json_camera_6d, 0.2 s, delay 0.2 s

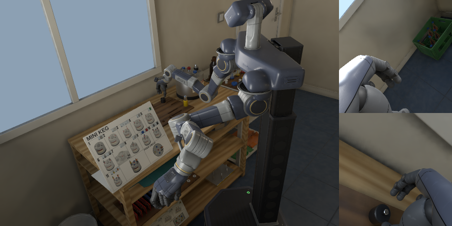R -52 -138 1967, 8 85 52, -57 -39 73, 46, tips 15 16 124, 23 77 125, 6 77 125, -10 40 66, -21 39 59. L -5 292 909, 9 85 52, 93 -26 27, 45, tips 15 -17 124, 24 -76 126, 7 -77 125, -10 -40 66, -21 -40 60. Base. Camera 979, -8 -85 -52
{"right": {"position": [-0.052, -0.138, 1.967], "rotation": [-0.819, 0.357, -0.450, -0.568, -0.389, 0.725], "gripper": 0.046, "thumb": [0.015, 0.016, 0.124], "index": [0.023, 0.077, 0.125], "middle": [0.006, 0.077, 0.125], "ring": [-0.010, 0.040, 0.066], "little": [-0.021, 0.039, 0.059]}, "left": {"position": [-0.005, 0.292, 0.909], "rotation": [-0.365, -0.460, 0.809, 0.927, -0.260, 0.270], "gripper": 0.045, "thumb": [0.015, -0.017, 0.124], "index": [0.024, -0.076, 0.126], "middle": [0.007, -0.077, 0.125], "ring": [-0.010, -0.040, 0.066], "little": [-0.021, -0.040, 0.060]}, "base": [0.000, 0.000, 0.000]}

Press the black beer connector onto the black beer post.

{"right": {"position": [-0.049, -0.114, 1.980], "rotation": [-0.819, 0.357, -0.450, -0.568, -0.389, 0.725], "gripper": 0.046, "thumb": [0.015, 0.016, 0.124], "index": [0.023, 0.077, 0.125], "middle": [0.006, 0.078, 0.125], "ring": [-0.010, 0.040, 0.065], "little": [-0.021, 0.039, 0.059]}, "left": {"position": [-0.005, 0.292, 0.909], "rotation": [-0.365, -0.461, 0.809, 0.927, -0.260, 0.270], "gripper": 0.044, "thumb": [0.015, -0.017, 0.124], "index": [0.024, -0.076, 0.126], "middle": [0.007, -0.077, 0.125], "ring": [-0.010, -0.041, 0.065], "little": [-0.021, -0.040, 0.060]}, "base": [0.000, 0.000, 0.000]}
